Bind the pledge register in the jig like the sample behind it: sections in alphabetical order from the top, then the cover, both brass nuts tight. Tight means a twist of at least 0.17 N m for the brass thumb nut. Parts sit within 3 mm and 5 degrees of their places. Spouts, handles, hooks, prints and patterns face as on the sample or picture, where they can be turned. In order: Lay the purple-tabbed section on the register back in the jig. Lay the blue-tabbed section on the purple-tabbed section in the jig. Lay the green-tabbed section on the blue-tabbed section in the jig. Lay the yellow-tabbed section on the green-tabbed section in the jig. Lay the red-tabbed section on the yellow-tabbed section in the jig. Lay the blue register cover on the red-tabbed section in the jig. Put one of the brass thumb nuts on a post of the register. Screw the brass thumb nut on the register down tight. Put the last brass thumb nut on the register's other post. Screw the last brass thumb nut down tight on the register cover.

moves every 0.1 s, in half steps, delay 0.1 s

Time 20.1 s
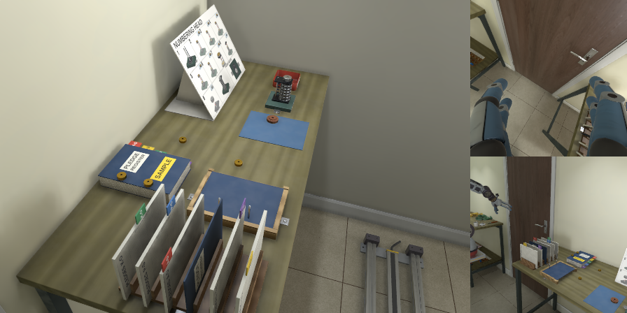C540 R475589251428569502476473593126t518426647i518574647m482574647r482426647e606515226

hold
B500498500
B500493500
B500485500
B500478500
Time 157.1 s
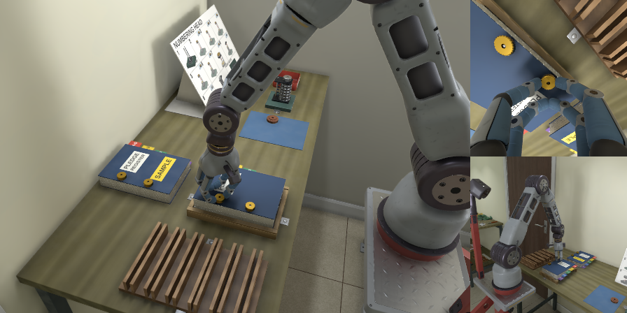C540 R503666409498600507404500473018t518483647i518517646m482506642r482495642e557527392

R516498500500614500500
R516500498500612500500
R515500494500612502500
R513498492500614502500
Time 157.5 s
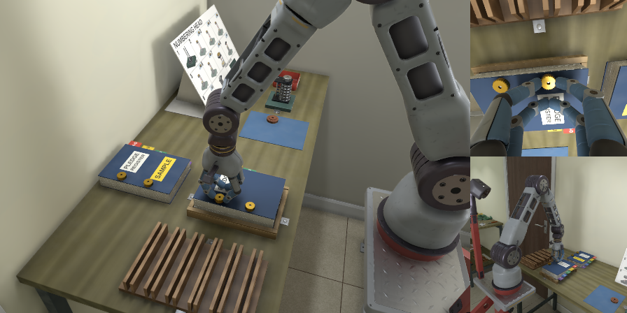C540 R506666408504600506416500555018t518483647i518517646m482506642r482495642e557527392

R511500489498614500500
R508500487498612500500
R506498485500612500500
R502498484500612500500
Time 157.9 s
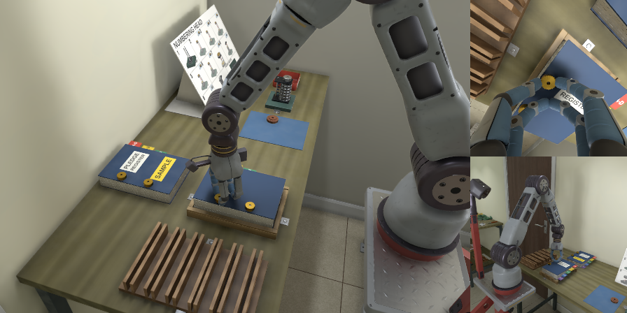C540 R508666405507600501486500599018t518483647i518517646m482506642r482495642e557527392

R498500484500612502500
R496500485500614502500
R492498487500614500500
R489498491500612500500
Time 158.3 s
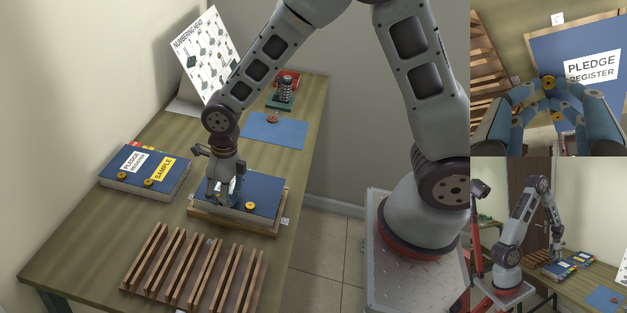C540 R507666402506600495565500576018t518483647i518517646m482506642r482495642e557527392

R487500492500612500500
R487498494500612500500
R484498496500612502500
R488498499500584502500
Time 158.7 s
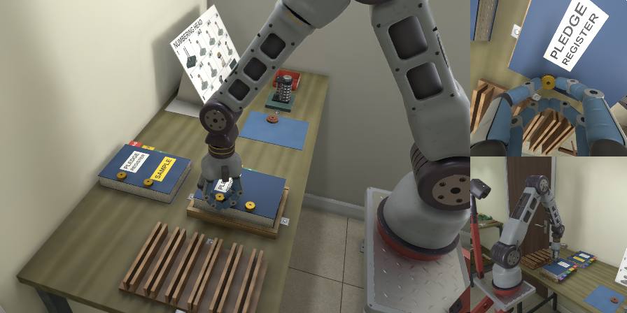C540 R504666400500600493600500502018t518483647i518517646m482506642r482495642e557527393

R496498500500538500500
hold
R500498500500500500500
hold
hold
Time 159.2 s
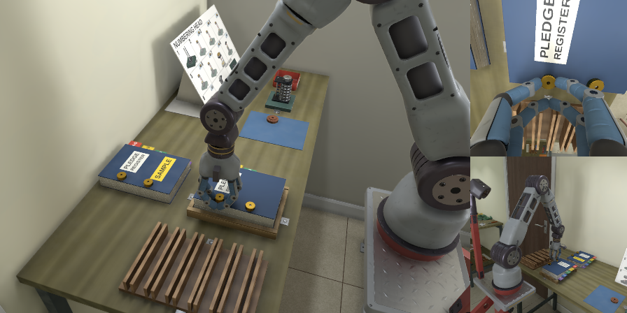C540 R503666400499600493599500485018t518483647i518517646m482506642r482495642e557527393

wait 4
R500498498500496500500t500512495i499484494m500493497r500507497
R502496498500492500500t500503499i500495499m500498499r500502499
R502496500500492500500t500499500i500501500m500501500r500499500
R502498500500486500500
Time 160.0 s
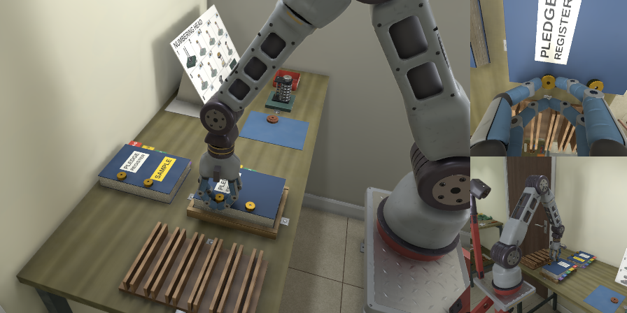C540 R503665400499600492599500489020t518482647i518518647m482507642r482494643e557527393

R504498500502466500500m500501500r500499500
R510498501502440500500t500500499i500500499
R514496502500414498500t500497499i500503499m500503500r500497500
R513498506500396498500t500493500i500507500m500510502r500489502
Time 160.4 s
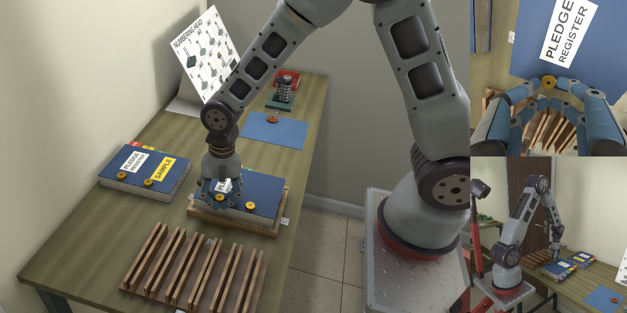C540 R505665400502600493597500522023t518480647i518520646m482508643r482492643e558527392

R513498510500388500500t500493500m500514503r500486503
R511498511500388500500t500497500i500503500m500512503r500487503
R508498513500388500500m500508502r500491502
R506500515500386500500m500505501
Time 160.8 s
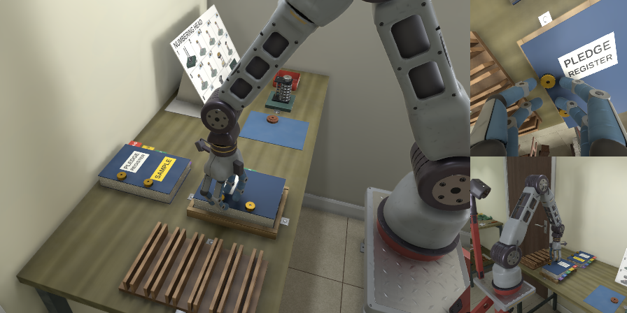C540 R508664403506600497549500587036t518474647i518526647m482521646r482478646e558527392

R502500514502386500500
R498500514502388500500
R494500515500388498500r500499500
R492500515500386498500
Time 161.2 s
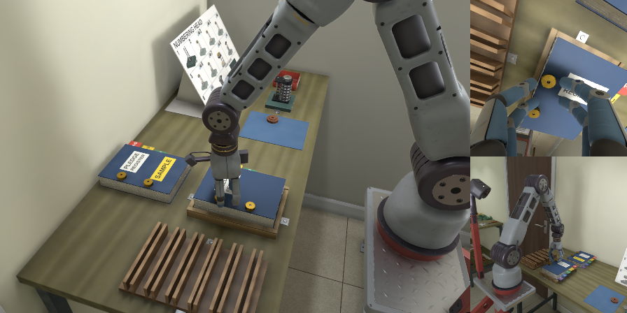C540 R508664406506600503466500594035t518474647i518525646m482525646r482475646e558527392

R491502511500386500500
R489500509500388500500
R485500506502388500500
R483500504502386500500
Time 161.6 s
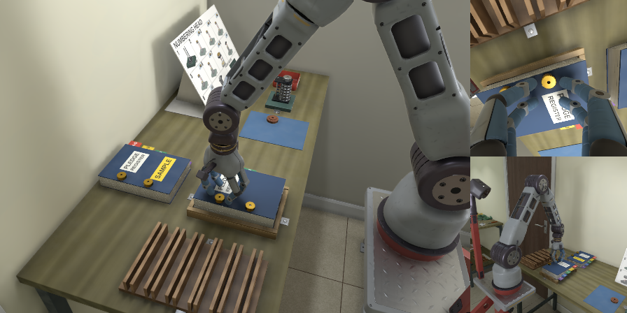C540 R506665409503600507407500537035t518474647i518525646m482525646r482475646e558526392

R484500500500386500500
R484500496500388500500
R487500494500390500500
R487500490500392500500
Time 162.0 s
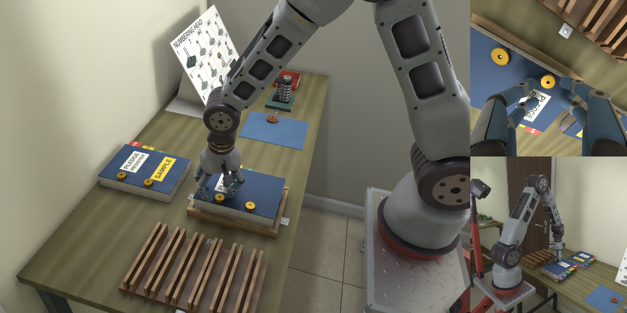C540 R502665409496600506411499454035t518474647i518525646m482525646r482475646e558526392

R489500489502392498500
R492500487502392500500
R496500487500392500500
R500500486500392500500
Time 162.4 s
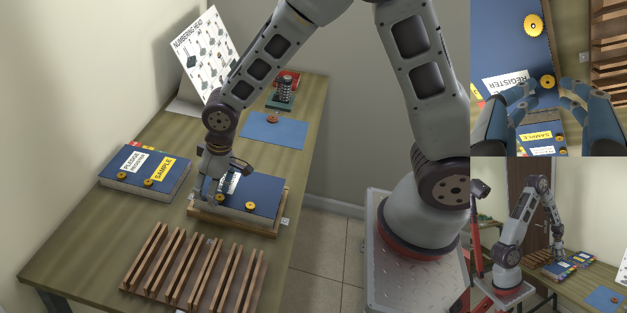C540 R500665406493600502472500404035t518474647i518525646m482525646r482475646e558526392

R502502484500392500500
R504502486500392500500
R507502489502390498500
R510502487502388498500
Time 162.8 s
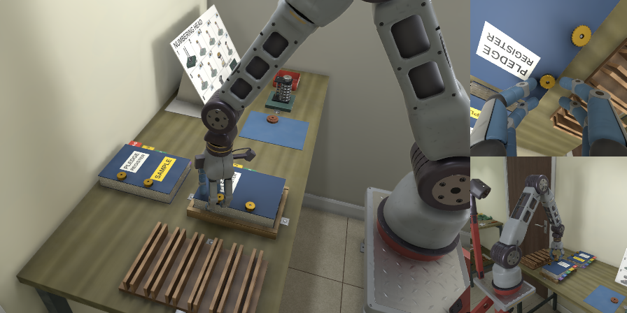C540 R500665403494600496551500414035t518474647i518525646m482525646r482475646e558527392

R507500491500416500500
R504500497500462500500
hold
hold
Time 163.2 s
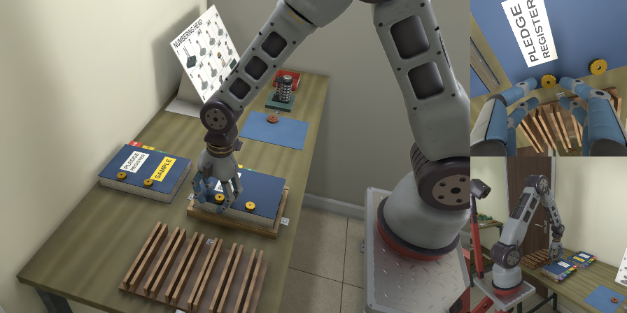C540 R502665401497600494585500448035t518474647i518525646m482525646r482475646e558527392

hold
hold
hold
R500502500
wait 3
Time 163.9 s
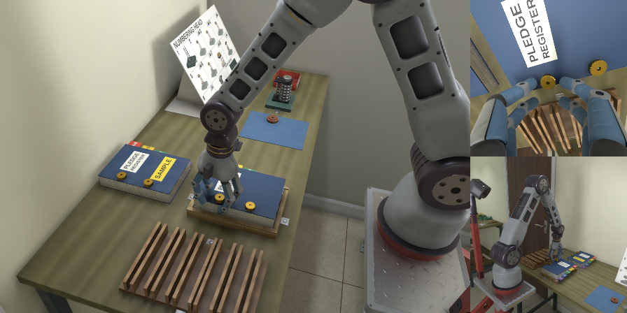C540 R502665401497600494585500448035t518474647i518525646m482525646r482475646e557527392

R498500500498504502500t500504500i500497500m500497500r500504500
R498502500498508502500t500508500i500493500m500494500r500507500
R498502502500508500500t500510500i500490500m500491500r500510500
R498500502500508500500t500505500i500490500m500491500r500505500
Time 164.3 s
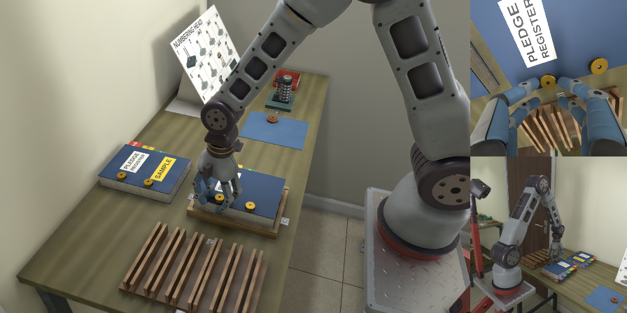C540 R501666401496600494583500444022t518481647i518520647m482520646r482481647e557527393

R500500502500510500500t500500499i500499500m500496500r500505500
R500500502500514500500t500502499i500498499r500502500
R496500503500534500500t501509497i500490496m500494497r500508497
R493500505500560500500t501514495i500482493m500486494r500515493
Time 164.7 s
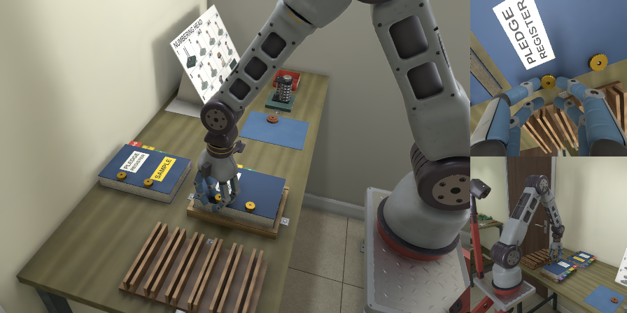C540 R501665402495600494573500432020t518482647i518518647m482514646r482486646e557527393

R493500509500584500500t500517493i500477490m500482491r500519491
R495500511500598502500m500487494r500513494
R496500514500604502500m500490496
R498500514498604500500i500478491r500509496
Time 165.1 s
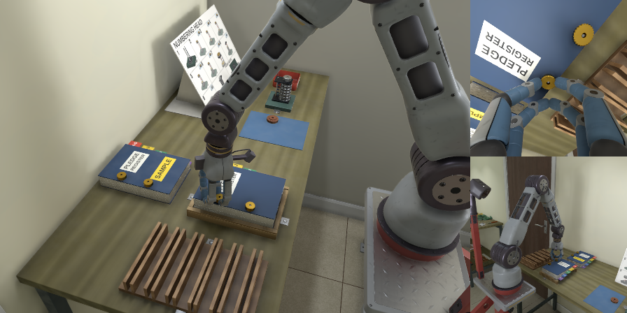C540 R500666404492600499513500401018t518483646i518517646m482506642r482495642e557527393

R502500514498602500500
R504500513500602500500
R507500511500604500500
R509500511500606500500
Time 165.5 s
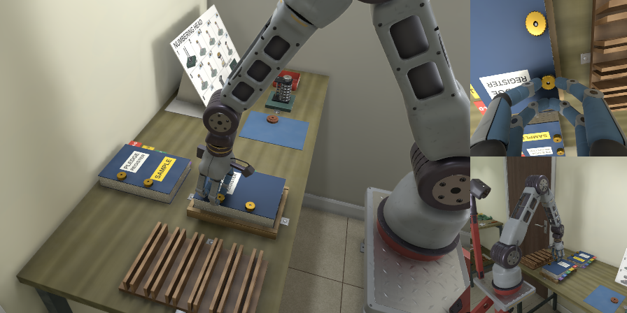C540 R500666407494600505440500420018t518483646i518517646m482506643r482494642e557527392

R511498509500608500500
R513500506500610500500
R516500504500612502500
R516500500500614502500
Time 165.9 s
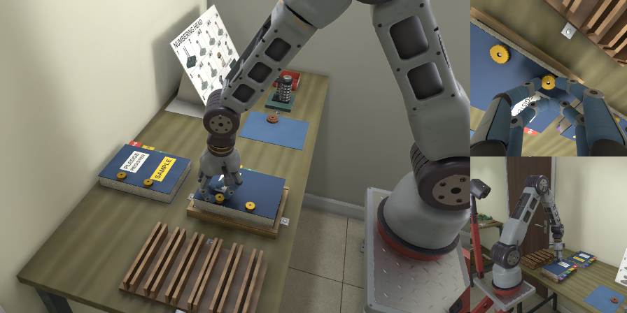C540 R504666409499600508401500490018t518483646i518517646m482506643r482494642e557527392

R514500498498614500500
R515500494498612500500
R513498492500612500500
R511498489500614500500
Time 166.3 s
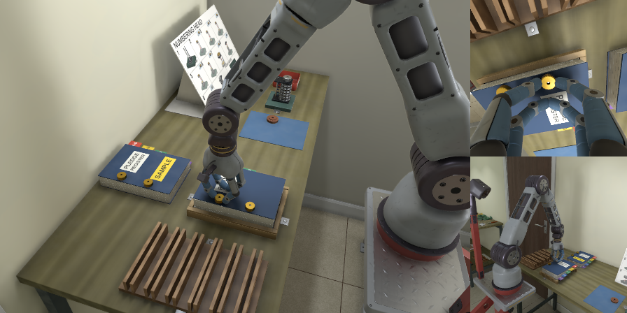C540 R507666408505600506427500568018t518483646i518517647m482506643r482494642e557527392

R508500487500614500500
R506500485500612502500
R502500484500612502500
R498500484500612500500
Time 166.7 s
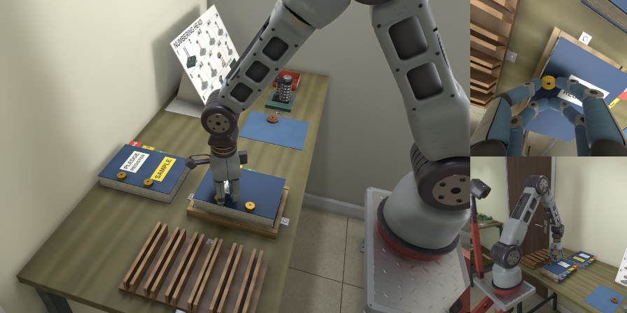C540 R508666405508600500503500600018t518483646i518518647m482506643r482494642e557527392

R496500485500612500500
R494498487500612502500
R489498489498612502500
R487500490498612500500
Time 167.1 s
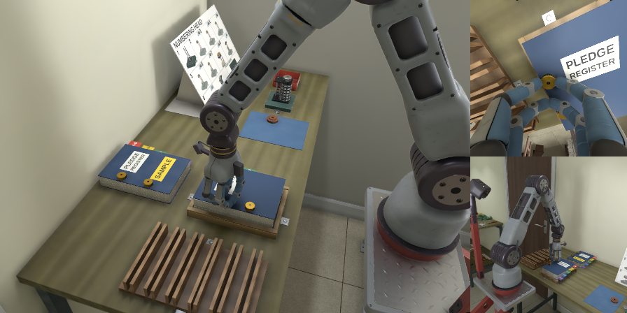C540 R507666401505600494577500564018t518483646i518518647m482506643r482494642e557527393

R487500494500612500500
R486498496500612500500
R488498499500592500500
R494500501500548500500
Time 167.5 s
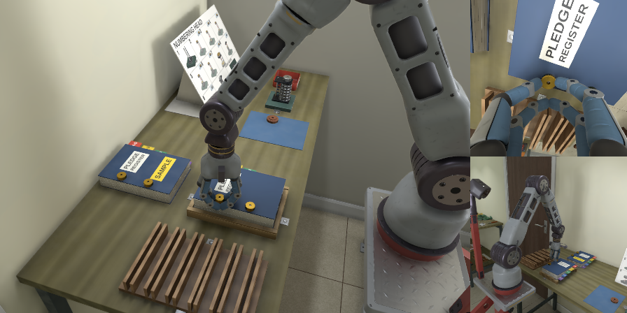C540 R503666400500600492600500491018t518483646i518517647m482506643r482494642e557527393

hold
R500498500
hold
R500500500500498500500t500509497i500487496m500495498r500505498
R502500500500494500500t500501500i500499500m500499500r500501500
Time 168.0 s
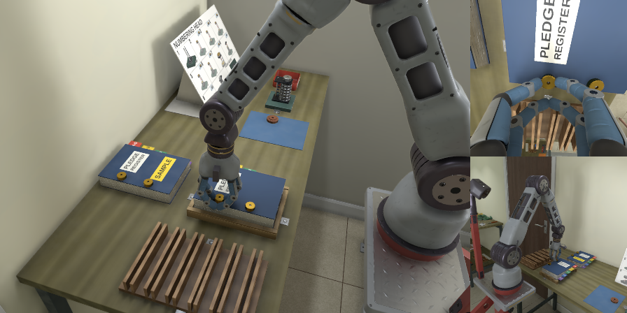C540 R503666400499600492599499485018t518483646i518518647m482506643r482494642e557527393

R502498500500492500500t500499500i500501500m500501500r500499500
R502498500500492500500
R502500500500478500500t500500499i500500499m500501499r500499499
R506498501500454500500t500499500i500501500m500501500r500499500
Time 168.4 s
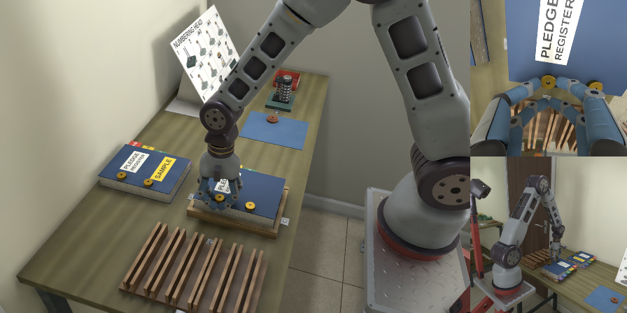C540 R504665400500600492600500492023t518481647i518519647m482508643r482493643e557527393

R510498501502430500500t500496499i500504499m500504500r500496500
R514498504502406500500t500492500i500508500m500513503r500487503
R513498506500392500500t500494500i500506500m500514503r500486503
R513498510500388500500t500498500i500502500m500512503r500488503
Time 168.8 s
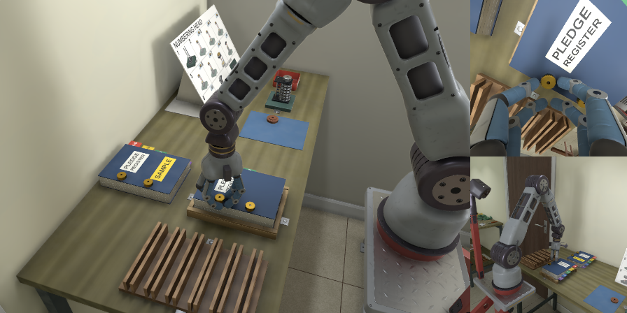C540 R506665401504600494587500549034t518475646i518525647m482515644r482485644e557527393

R509498511500388500500r500493501
R506500513500386498500m500504501r500496501
R504500515500386498500
R502500516500386500500
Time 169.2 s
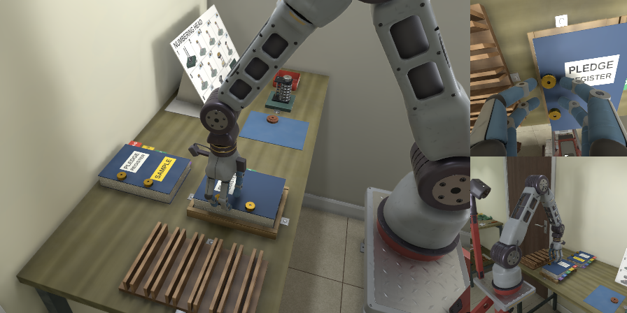C540 R508665404508600499520500598035t518474646i518526646m482524647r482476646e557527392

R498500516500388500500r500499500
R494500515502388500500
R490500513502386500500
R489500511500386500500
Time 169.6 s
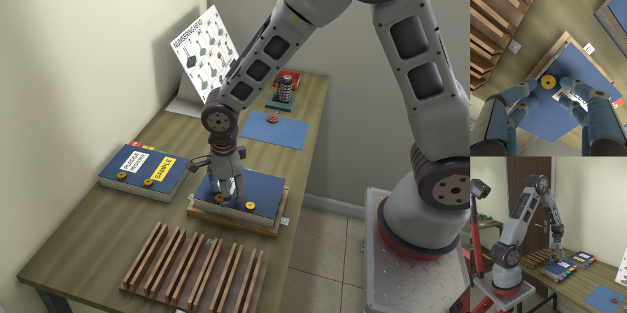C540 R507665407506600505439500580035t518474646i518526646m482525647r482475646e558527392

R487500506500388498500
R485500504500388500500
R484500502500386500500
R484500500500386500500
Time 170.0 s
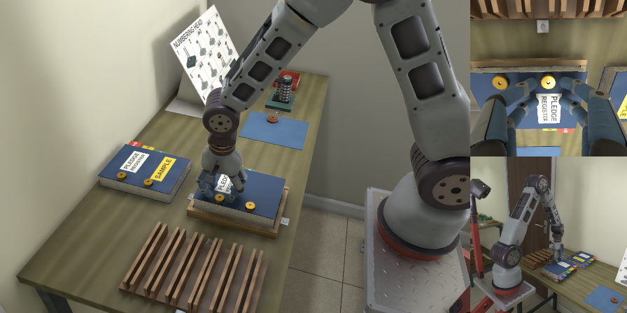C540 R504665409500600508400500507035t518474646i518526646m482525647r482475646e558527392

R485500494502388500500
R487500492502390500500
R489500491500392500500
R491500489500396500500
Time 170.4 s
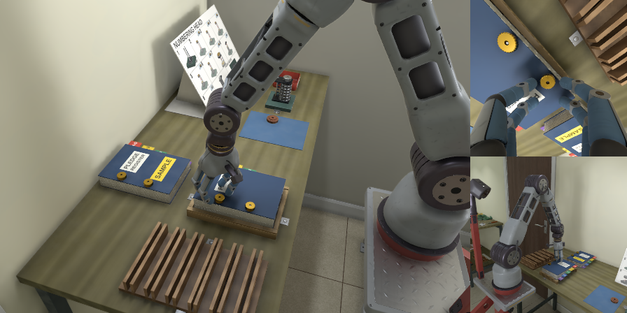C540 R501665408494600506428500430035t518474646i518526646m482525647r482475646e558527392

R494500487500398500500
R496500485502396498500
R499502488502396498500
R502502486500396500500
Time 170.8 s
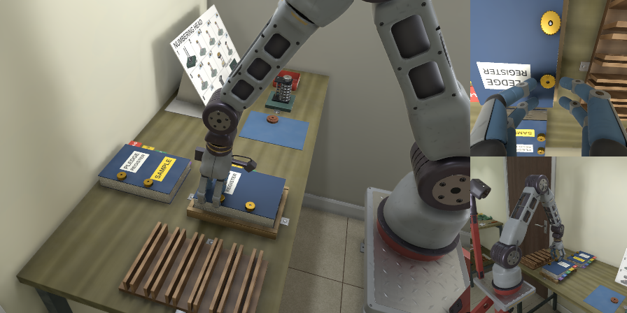C540 R499665405492600500498500400035t518474646i518526646m482525647r482475646e558527392

R504502486500394500500
R508500487500390500500
R511500489500390500500
R509500493500424500500
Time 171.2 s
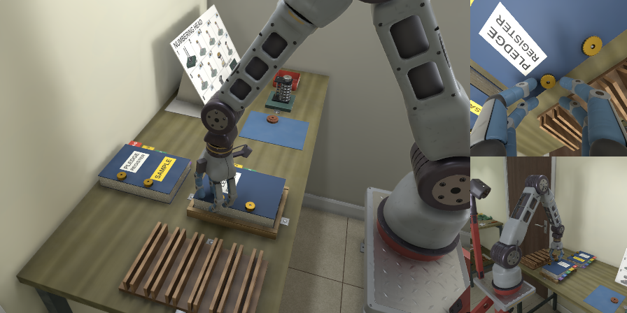C540 R501665402494600494571500430035t518474646i518526646m482525647r482475646e558527393

R502500496500470500500
hold
hold
R500502502502504498500i500499500m500499500r500501500
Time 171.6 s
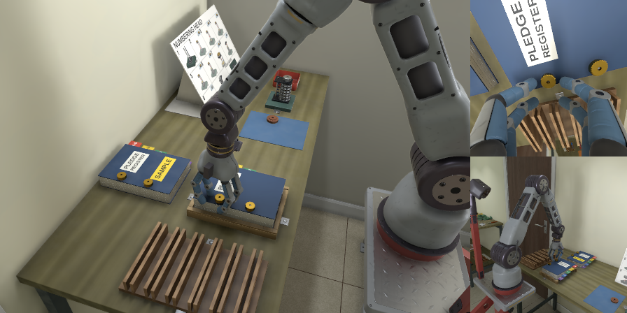C540 R502665401496600493586500448035t518474646i518526646m482525647r482475646e557527393

R500504502502508498500t501504500i500496500m500495500r500504500
R500502502500510500500t501507500i500492500m500492500r500507500
R500500500500510500500t500510500i500490500m500490500r500510500
R500500500500508500500t500504500i500495500m500495500r500505500
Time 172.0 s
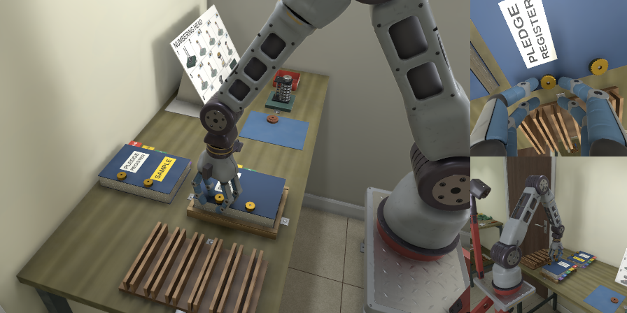C540 R502666401496600494582500443025t519480646i518520647m482519647r482479646e557527393

R498500502500512500500t500499500i500499500m500495500r500505500
R496500503500534500500t500504499i500495499m500496499r500503499
R493500505500560500500t500510497i500486495m500488495r500511496
R493500509500584500500t500515494i500479491m500482491r500517492
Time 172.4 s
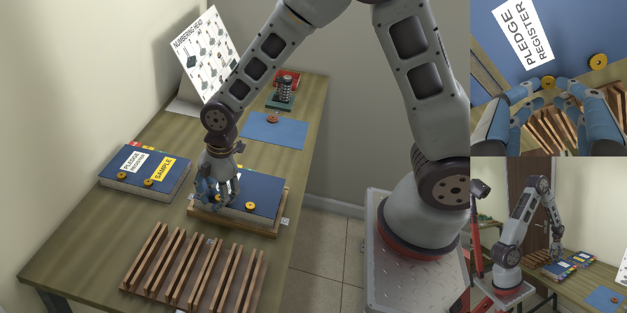C540 R501666402495600495570500428021t519481647i518518647m482513646r482486646e557527393

R492500513500600502500t500516494i500478490m500484492r500516492
R496500514500606502500t500516494i500477490m500489495r500512495
R498500514500608500500
R500500514498608500500
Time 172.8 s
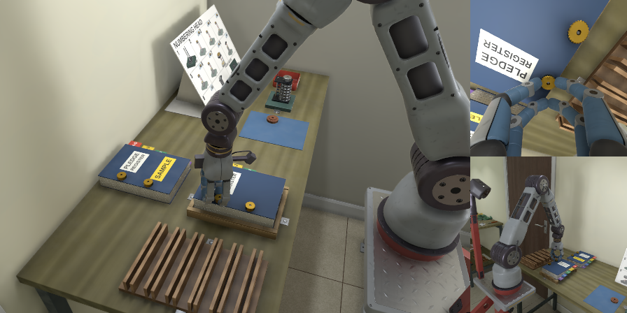C540 R500666405493600500503500400018t518483646i518517646m482505642r482493643e557527392

R504500515498608500500
R508500513500608500500
R509500511500608500500
R511500509500608500500
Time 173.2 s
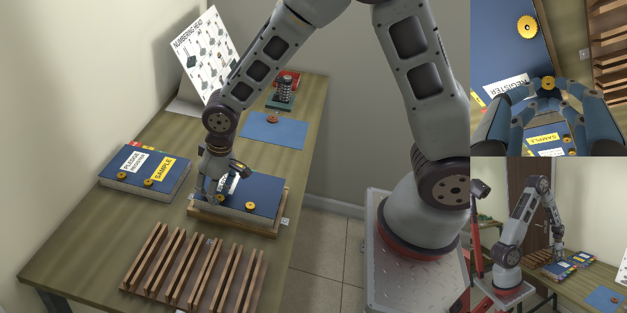C540 R501666408495600505429500429018t518483647i518517646m482505643r482494643e557527393

R513500508500610500500
R516500504500612502500
R516500500500614502500
R517500496500614500500
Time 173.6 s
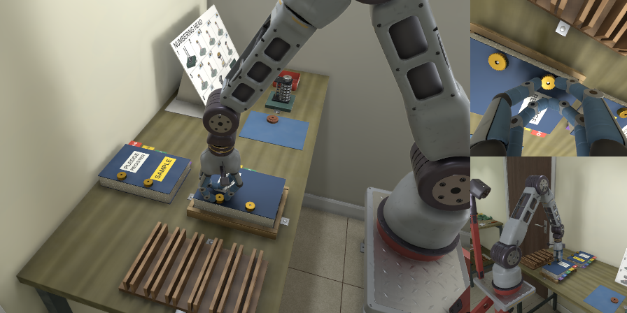C540 R504666409500600507400499505018t518483647i518517646m482505643r482494643e557527392

R515500494500614500500
R513500492500612500500
R511500489498612500500
R510500487498612502500
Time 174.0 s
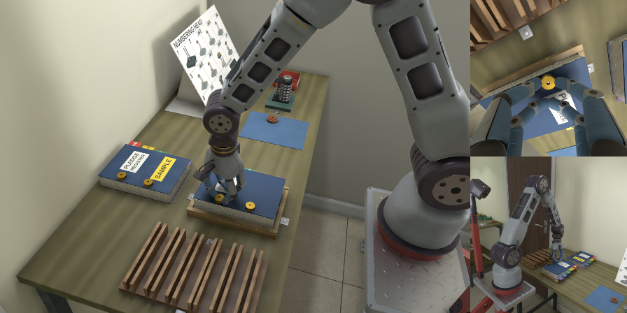C540 R507666407506600505437500578018t518483646i518517647m482505643r482494643e557527392

R506500485500612500500
R502500484500614500500
R500500484500614500500
R496498485500612500500
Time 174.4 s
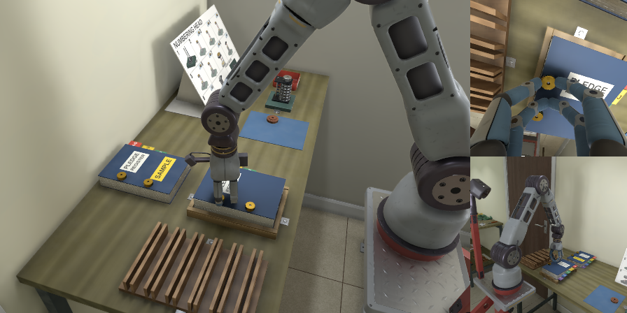C540 R508666404507600499518500598018t519483647i518517647m482505643r482494643e557527392

R494500487500612500500
R491500489500612502500
R487500490500612502500
R487498494500614500500
